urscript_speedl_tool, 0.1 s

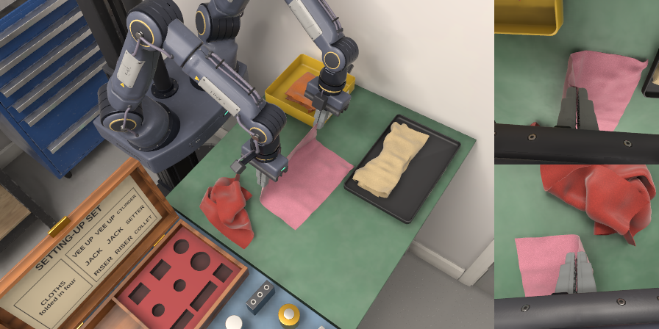R -61 974 595, -11 99 -4, -75 -6 66, 2. L 97 975 772, -21 97 -15, 74 5 -67, 2. Camera 1091, -9 83 55, 99 10 0

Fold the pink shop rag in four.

speedl(in_tool([-0.008, -0.081, 0.033, -0.17, -0.04, 0.04]), a=5) # right
rq_move(255) # right
speedl(in_tool([0.013, 0.090, 0.030, 0.16, -0.04, 0.02]), a=5) # left
rq_move(255) # left
